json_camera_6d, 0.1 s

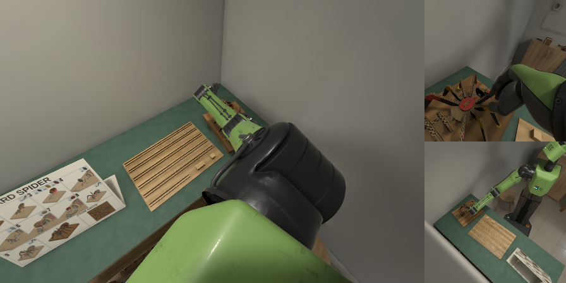R 99 -108 869, 26 30 92, 77 52 -38, 12, tips 15 34 124, 24 61 125, 6 60 125, -10 40 66. Base. Head -52 58. Camera 830, 0 -53 -85
{"arm": {"position": [0.099, -0.108, 0.869], "rotation": [0.591, -0.801, 0.096, 0.766, 0.519, -0.380], "gripper": 0.012, "thumb": [0.015, 0.034, 0.124], "index": [0.024, 0.061, 0.125], "middle": [0.006, 0.060, 0.125], "ring": [-0.010, 0.040, 0.066]}, "base": [0.000, 0.000, 0.000], "head": [-0.908, 1.011]}

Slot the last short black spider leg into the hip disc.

{"arm": {"position": [0.086, -0.117, 0.866], "rotation": [0.600, -0.795, 0.095, 0.766, 0.536, -0.354], "gripper": 0.017, "thumb": [0.015, 0.030, 0.124], "index": [0.024, 0.065, 0.125], "middle": [0.006, 0.064, 0.125], "ring": [-0.010, 0.040, 0.066]}, "base": [0.000, 0.000, 0.000], "head": [-0.906, 1.012]}
